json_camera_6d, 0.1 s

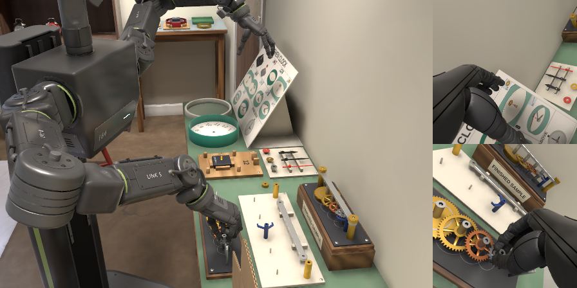R 17 205 945, 0 88 48, 99 -5 9, 6, tips 13 29 104, 19 45 105, 6 49 105, -8 35 51, -18 34 46. L 120 -282 1302, 0 88 48, -95 -15 28, 81, tips 13 10 103, 18 -89 104, 3 -90 105, -11 -90 102, -24 -88 86. Base. Camera 694, 0 -88 -48
{"right": {"position": [0.017, 0.205, 0.945], "rotation": [-0.104, -0.477, 0.873, 0.995, -0.052, 0.090], "gripper": 0.006, "thumb": [0.013, 0.029, 0.104], "index": [0.019, 0.045, 0.105], "middle": [0.006, 0.049, 0.105], "ring": [-0.008, 0.035, 0.051], "little": [-0.018, 0.034, 0.046]}, "left": {"position": [0.120, -0.282, 1.302], "rotation": [-0.318, 0.456, -0.831, -0.948, -0.151, 0.280], "gripper": 0.081, "thumb": [0.013, 0.010, 0.103], "index": [0.018, -0.089, 0.104], "middle": [0.003, -0.090, 0.105], "ring": [-0.011, -0.090, 0.102], "little": [-0.024, -0.088, 0.086]}, "base": [0.000, 0.000, 0.000]}

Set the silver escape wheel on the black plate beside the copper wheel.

{"right": {"position": [0.018, 0.192, 0.938], "rotation": [-0.104, -0.477, 0.873, 0.995, -0.053, 0.090], "gripper": 0.011, "thumb": [0.013, 0.026, 0.105], "index": [0.019, 0.049, 0.105], "middle": [0.006, 0.052, 0.105], "ring": [-0.009, 0.035, 0.051], "little": [-0.018, 0.034, 0.047]}, "left": {"position": [0.120, -0.282, 1.302], "rotation": [-0.318, 0.457, -0.831, -0.948, -0.150, 0.280], "gripper": 0.081, "thumb": [0.013, 0.010, 0.103], "index": [0.018, -0.089, 0.104], "middle": [0.003, -0.090, 0.105], "ring": [-0.011, -0.090, 0.102], "little": [-0.024, -0.088, 0.086]}, "base": [0.000, 0.000, 0.000]}
